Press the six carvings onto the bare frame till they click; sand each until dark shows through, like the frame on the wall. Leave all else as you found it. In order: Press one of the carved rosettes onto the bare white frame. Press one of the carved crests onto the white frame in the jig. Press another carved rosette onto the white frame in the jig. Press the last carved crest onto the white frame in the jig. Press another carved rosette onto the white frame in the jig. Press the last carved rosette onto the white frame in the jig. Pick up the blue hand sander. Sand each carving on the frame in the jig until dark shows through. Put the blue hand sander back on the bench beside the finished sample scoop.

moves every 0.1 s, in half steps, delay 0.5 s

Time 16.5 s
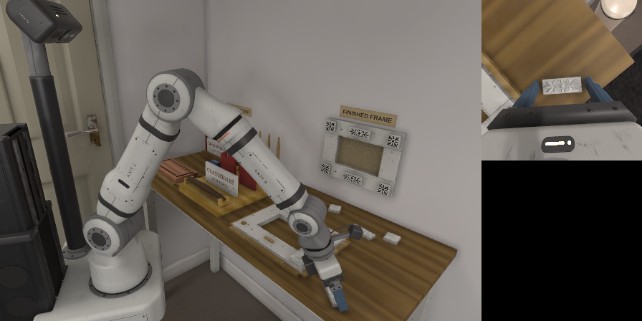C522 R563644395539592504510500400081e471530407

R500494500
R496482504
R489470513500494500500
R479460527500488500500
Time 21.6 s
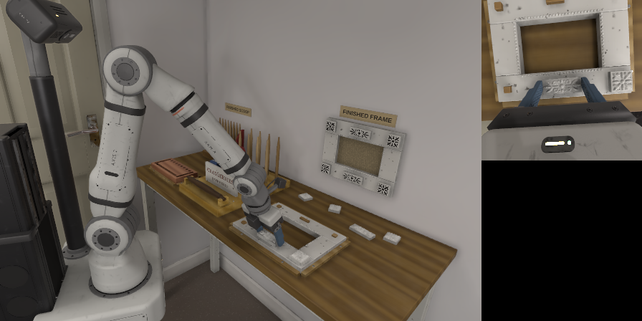C522 R527639442529592526567500425075e444519420

R500502500
R500494500
R504484500500500500470
R520470501
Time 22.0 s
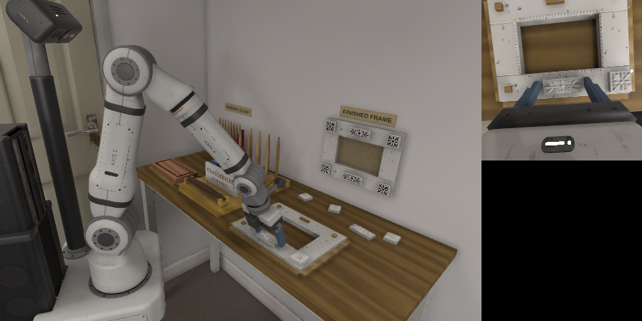C522 R527639442530592526567500425088e444519420

R540460504
R566458507500498498500
R584462508
R601474509502496500500
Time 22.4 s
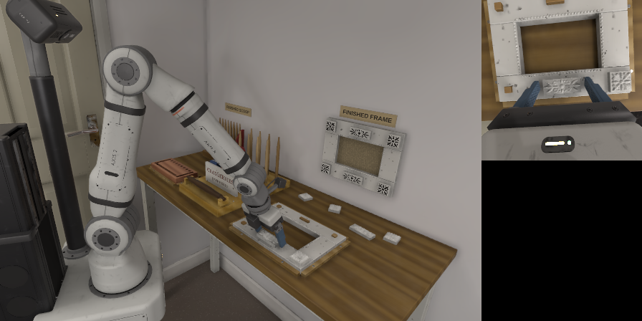C522 R528638442529592526567500425086e444519420

R607484511502496500500
R611494511502496498500
R613496511
R613498511502496498500
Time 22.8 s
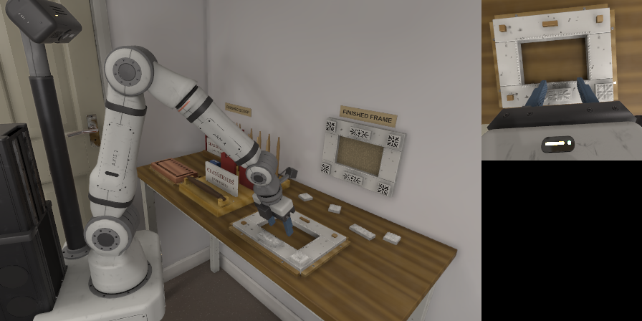C522 R540630443530592526567499426058e448520421

R613500511
R613500511502496496500
R613500513
R613500513502498498500
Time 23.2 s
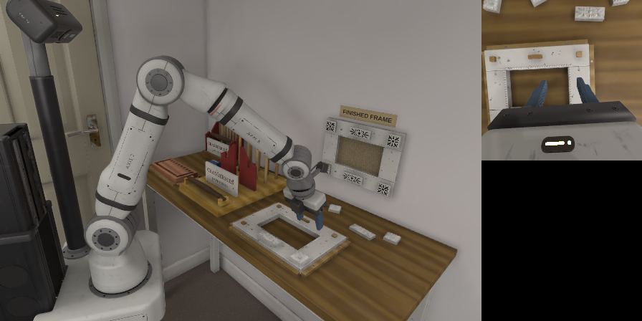C522 R562627446529591528569500428058e465526422

R613500513502498498500
R613504511502496498500
R609510511
R603518509502498496500
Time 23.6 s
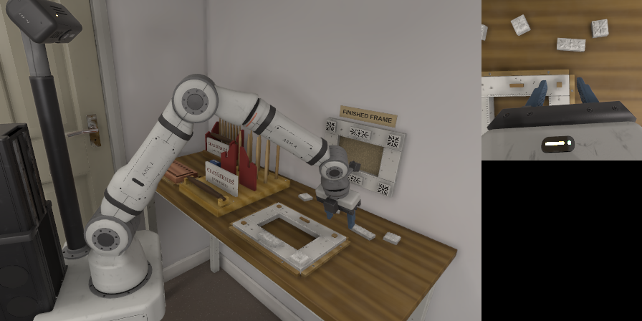C522 R585627448529591530571500430058e483537423

R593524510502498496500
R568524507
R544524504500498498500
R522514503
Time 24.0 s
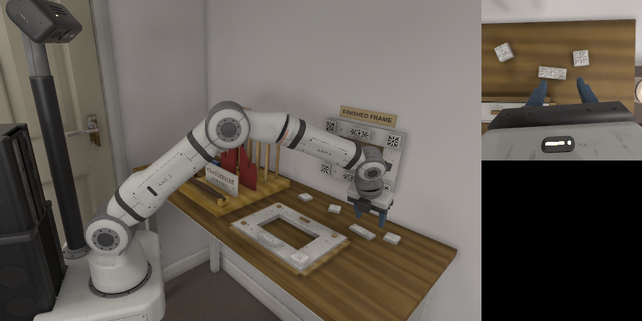C522 R608629451529591531573501431058e501555424

R510508502
R502502500
hold
hold
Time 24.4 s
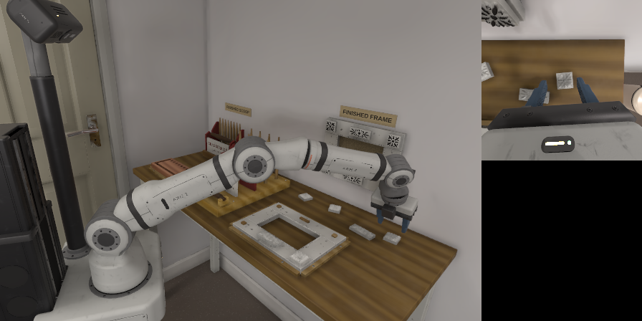C522 R622634452529590532574500432058e513574425

hold
R498508500
R498520500
R498532502502500500500
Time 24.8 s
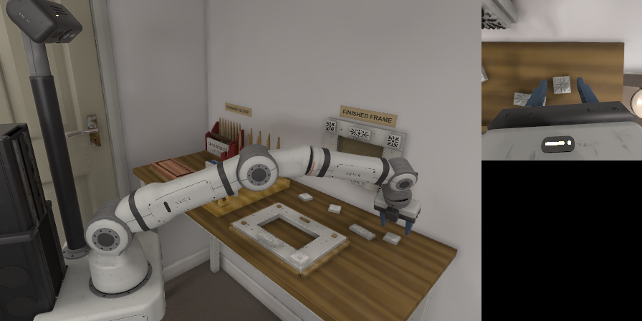C522 R624635452530590532574500433058e514576425

R498538502
R498532500
R500520500
R500508500
hold
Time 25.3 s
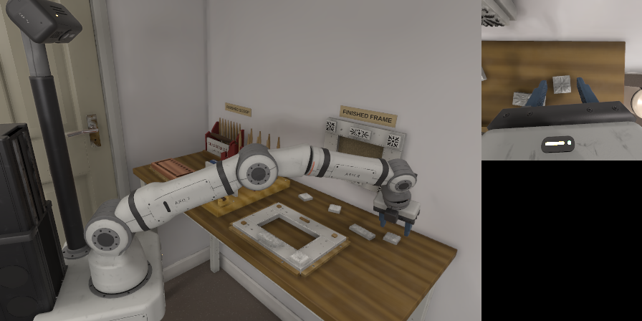C522 R623638452530590532574500432058e514576425

hold
R500500500500500500460
R500500500500500500460
R500500500500500500460
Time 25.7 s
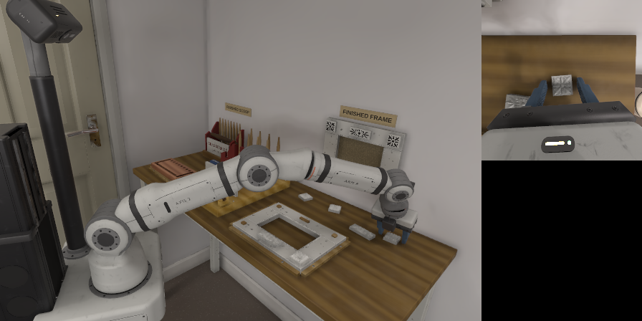C522 R623643452530590533574500432058e514577425

hold
R500498500500500500460
R500498498500500500460
hold
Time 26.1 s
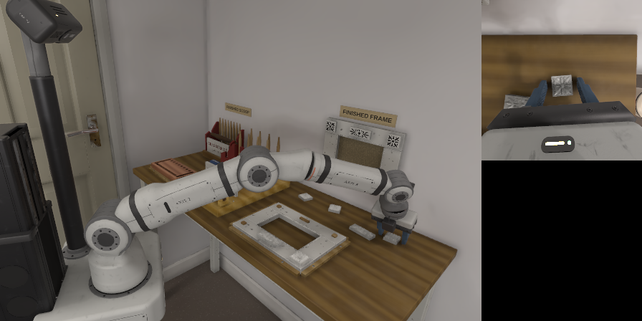C522 R623644453530590533574500432058e514577425

R498492500
R494484500
R482470499
R468460498500502500500
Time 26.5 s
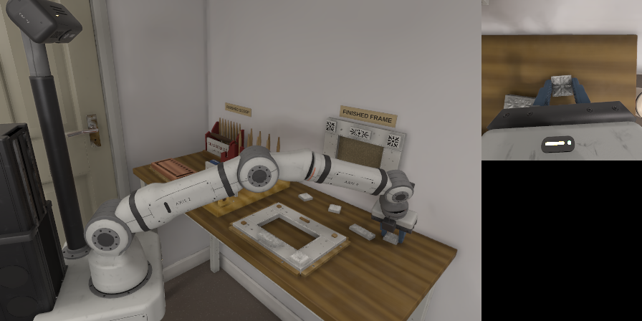C522 R623644452530590533574500433039e514577425

R446454495500504500500
R424456494500504500500
R408464492498506500500
R400474493498506502500
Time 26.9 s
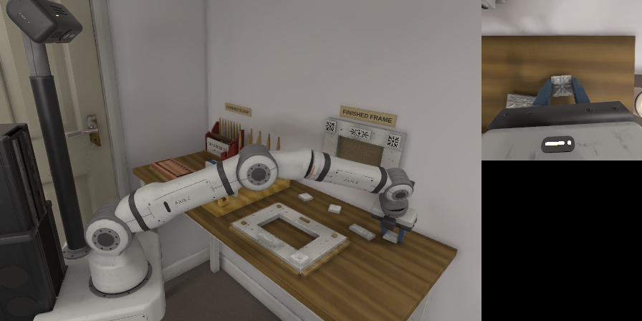C522 R622641452530590533574500432039e513574425

R394484493500506502500
R393490491500506502500
R401492491500506500500
R414496494500506502500
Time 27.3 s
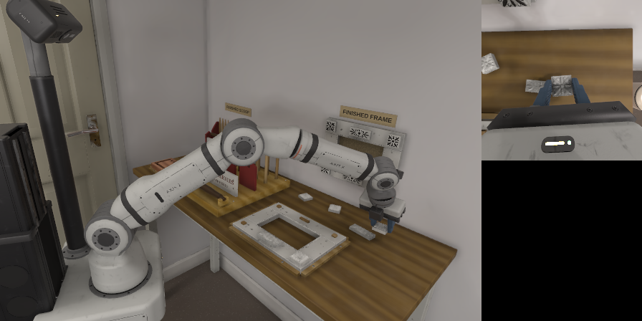C522 R608632451532589532571499430039e500554424

R438502495
R460506496
R480508497
R492506498
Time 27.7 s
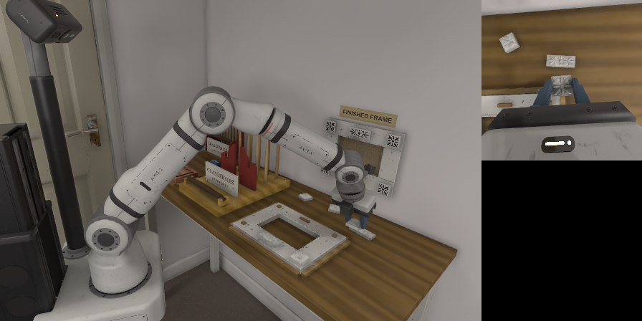C522 R587629449533589530568499427039e484538424

hold
hold
hold
R500508500
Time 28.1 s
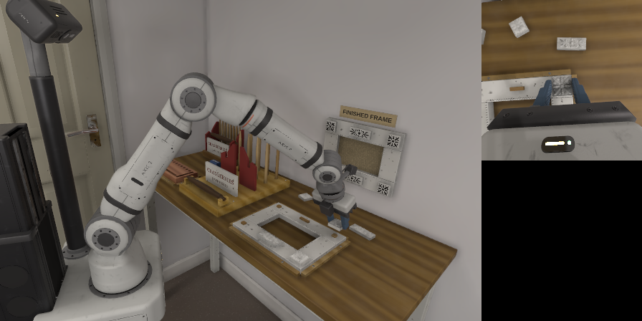C522 R577630448533590530567500426039e477533423

R500518502498502500500
R500528502
R500530502
R500530500
R500524500
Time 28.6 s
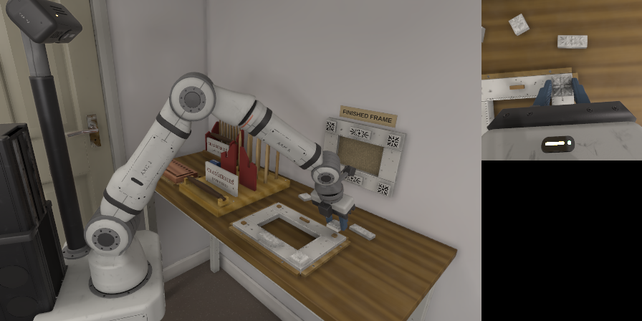C522 R577631448533590530567500426039e477533423

R500522500
R502520502
R502526502
R502532502
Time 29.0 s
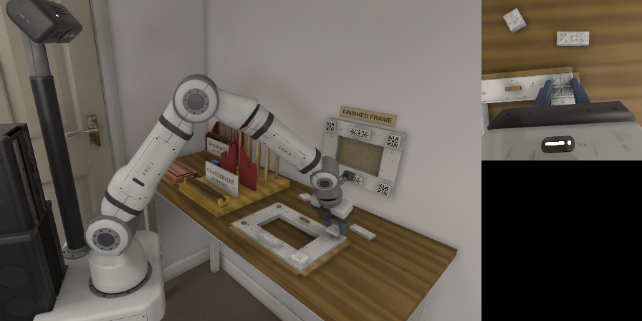C522 R578636448533590529566500425039e480535424

R502536502
R502538502
hold
R502540502498500502500
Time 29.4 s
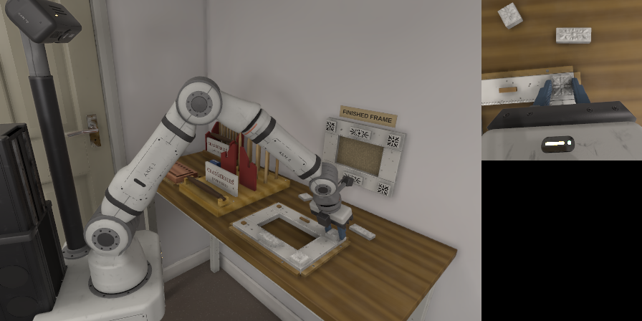C522 R578639449533590529566499425039e481536424

hold
hold
R502532502
R502524502
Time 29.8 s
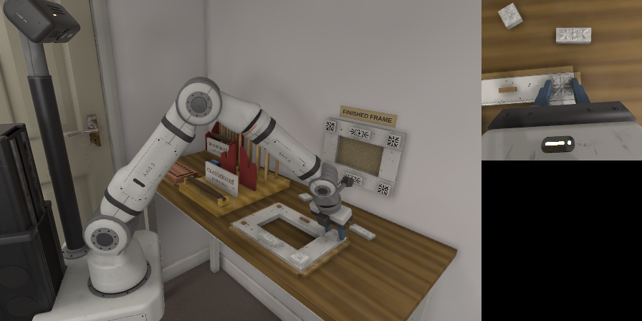C522 R578639449534589530566500425039e481536424

R500518502
R500510500
R500506500
R500500500
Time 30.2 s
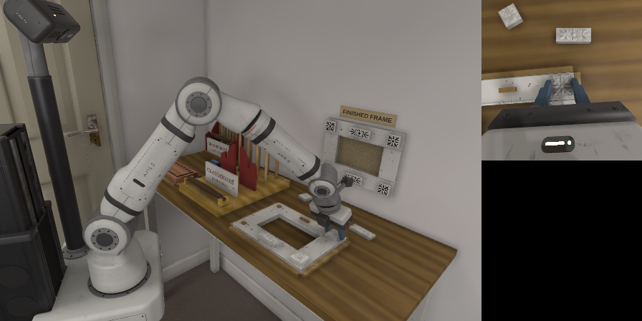C522 R578639449534589530566500425039e481536424

R500498500
R498496500
R498496498
hold
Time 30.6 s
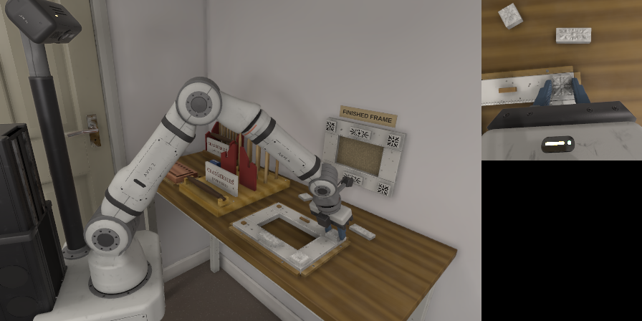C522 R578639449534589530566500425039e480536423

hold
R498500500500500502513
R498502500
hold
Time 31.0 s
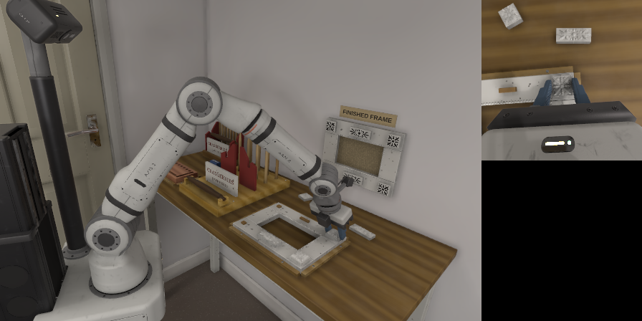C522 R578639449534589529566500425039e480535424

hold
R502494500
R504484502500500500540
R518470507500502500540
R535462516498504500533
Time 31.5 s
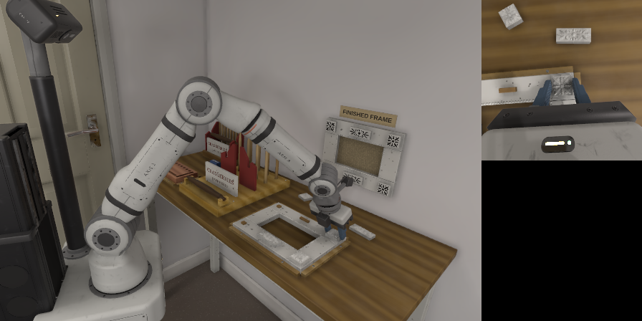C522 R578639449534589529566500425050e480535424

R561466527498508502500
R578474534500508502500
R586494538500510500500
R582510536500510500500
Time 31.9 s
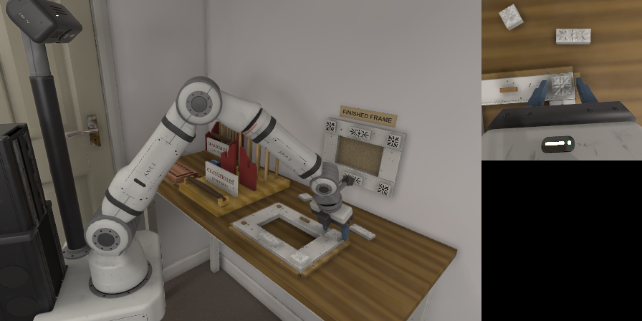C522 R578637449533590529566500425065e480535424

R563518529500508500500
R543520518
R520516507500502498500
R506510504
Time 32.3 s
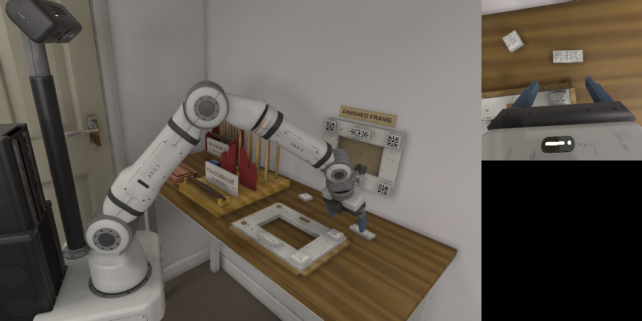C522 R591631454533590527562500422094e488542427

hold
hold
hold
hold
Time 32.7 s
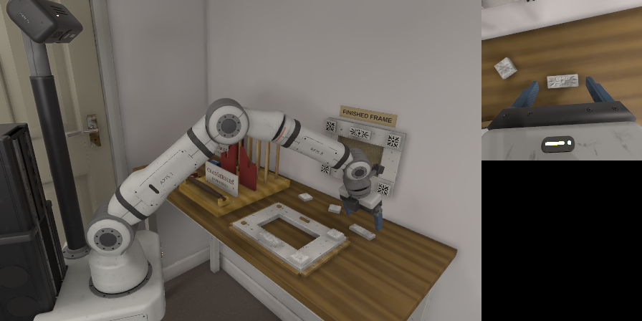C522 R603634460534590525559500419094e496550430

R500508500
R500518500
R500532500
R500538500
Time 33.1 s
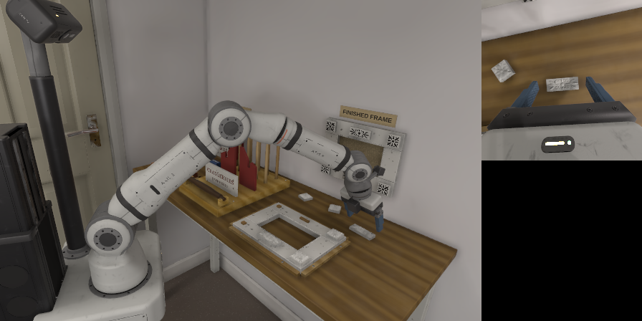C522 R603635460535590525558500419094e496550430

R500534500
R500522500
R498508500
R498502500
hold
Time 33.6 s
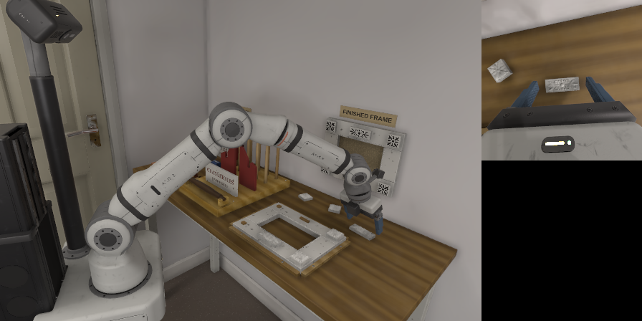C522 R603639460535590525558500419094e498552431

R500500500500500500460
R500498500500500500460
R500498500500500500460
R500498500500500500460
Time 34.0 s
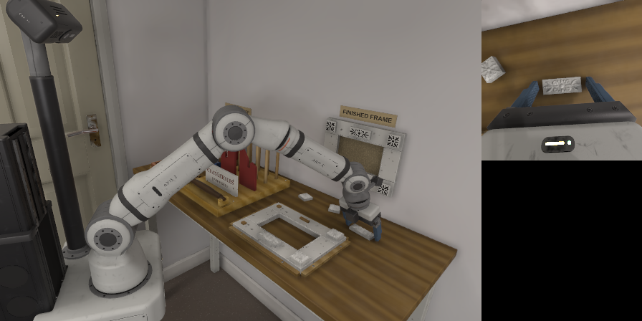C522 R603644460535590525558500419094e499553431

R500500500500500500490
R500500500500500500490
R500498500500500500490
R500492500
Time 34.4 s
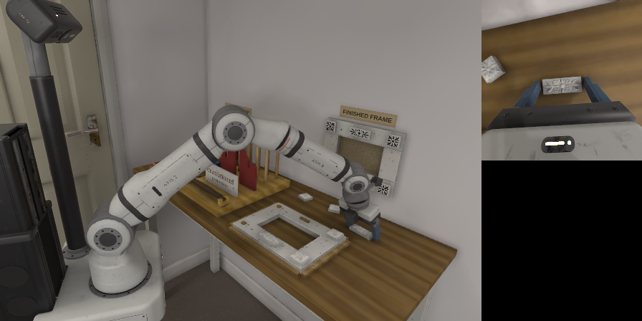C522 R603644460535590525558500419077e499553431

R496484500
R484470503500498500500
R468460506
R445456513500496500500
R425458516500494500500
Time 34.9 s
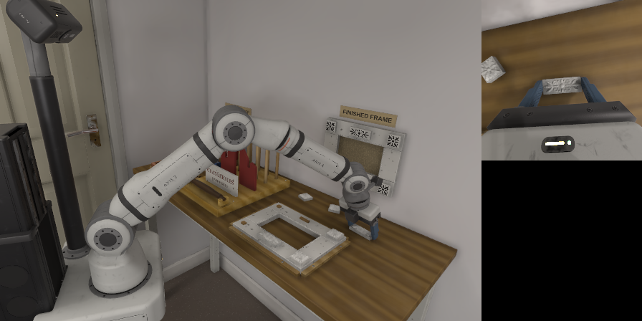C522 R603643460535590525558500419075e498553431

R411466520500494500500
R403476521500494500500
R397484523500492502500
R397486523500492502500
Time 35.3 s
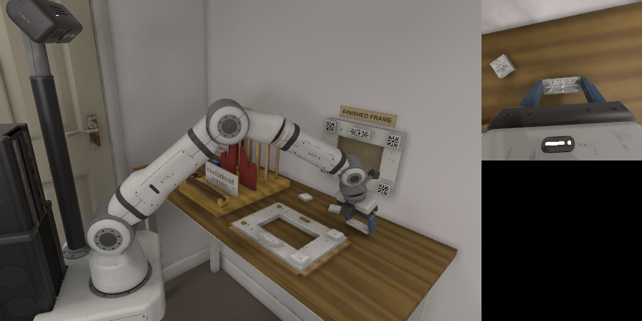C522 R597636461535590526559500420075e492546431

R405492521500494502500
R417496518500494502500
R441502513
R462504510500498500500
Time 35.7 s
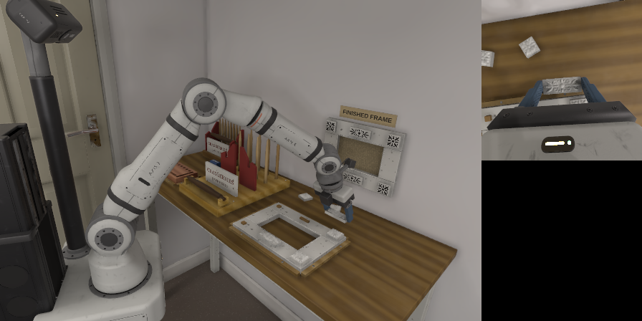C522 R578631466534590527563499423075e477534431

R482506505
R492506500
hold
hold
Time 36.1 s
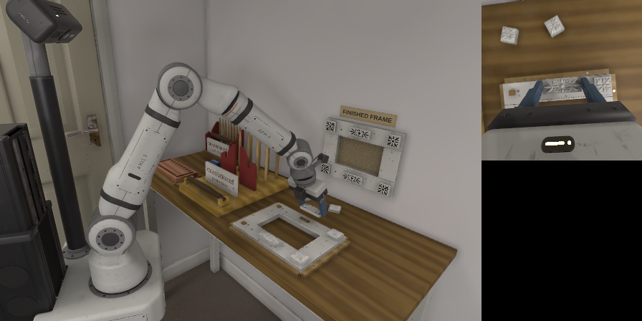C522 R561630469532590528566500425075e466527431

hold
R502510502
R502520502
R502532502
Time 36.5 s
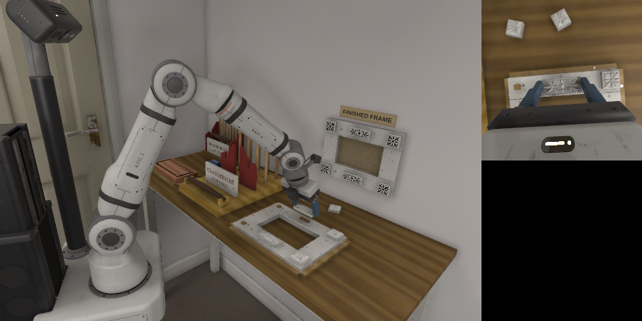C522 R558631470532590529566500425075e464527431

R500534500
R500532500
R500528500
R502524502
R502526502
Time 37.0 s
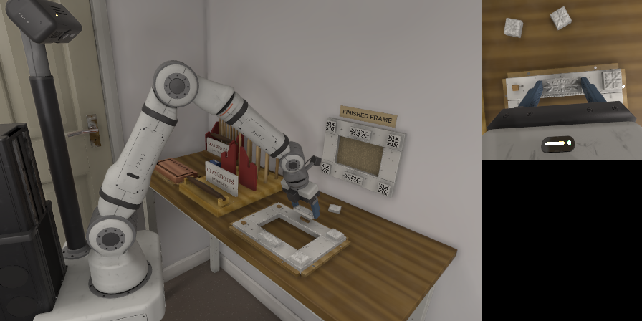C522 R559634470532590528566500425075e467528431

R504532502
R504536504
hold
R504538504
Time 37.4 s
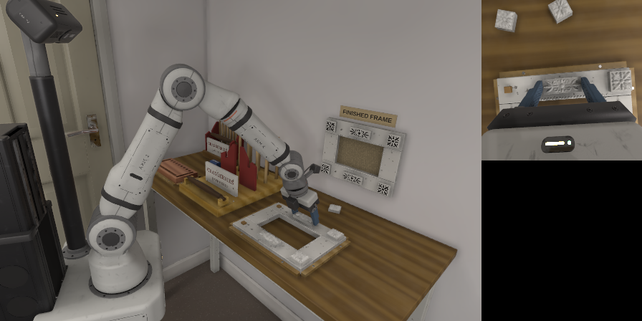C522 R559639470533590529566500425075e469529432

hold
hold
R502530502
R502522502
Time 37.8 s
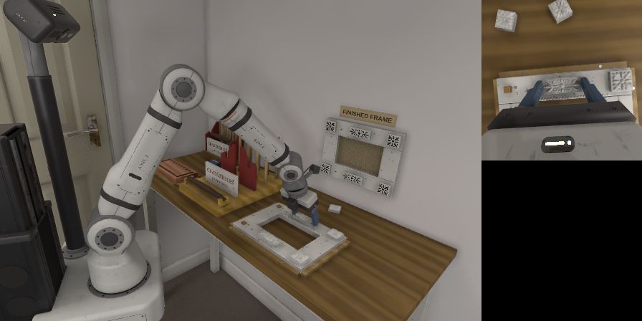C522 R559639470533590529566500425075e470529432

R502516500
R500510500
R500504500
R500500500
R500498500
R500496500
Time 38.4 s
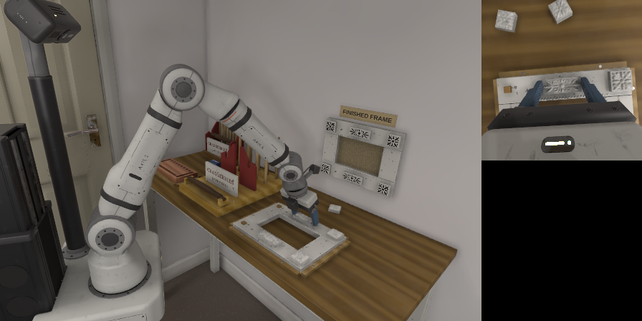C522 R559639470533590529566500425075e469529432

hold
R500494500
hold
hold
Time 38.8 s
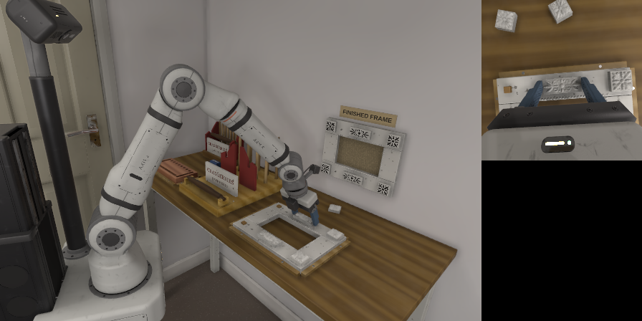C522 R559639470533590529566500425075e469529432

hold
R500498500500500500513
R500500500
hold
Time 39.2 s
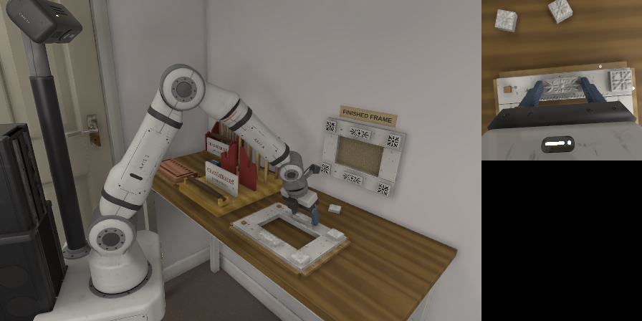C522 R559639470533590529566500425075e469529432

hold
R500494500
R502486502498498502470
R517472513498492500500
R533464526500488500500
